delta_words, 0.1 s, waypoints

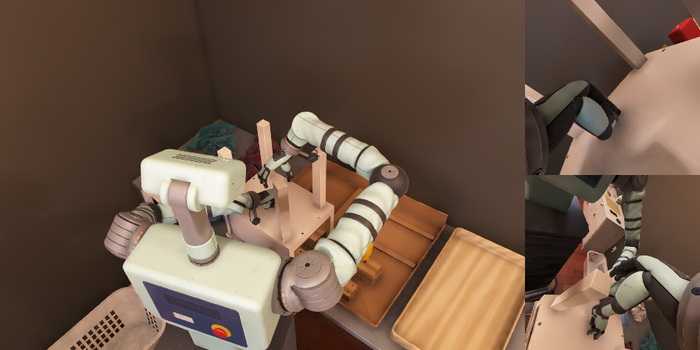R -37 884 892, 1 100 0, -98 1 -20, 60, tips 12 3 105, 18 76 105, 3 76 106. L -50 1130 1022, 33 91 26, -71 42 -57, 0, tips 17 -37 68, 14 -43 105, 5 -36 63. Base. Camera 1373, -6 69 72, 100 9 0

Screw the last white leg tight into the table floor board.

R right 11 down 2 near 15 tipaway 0 open 1t500499500i500500500m501499500 L down 9 away 1 tipleft 1t500500500i500500499m500500501 B500500500
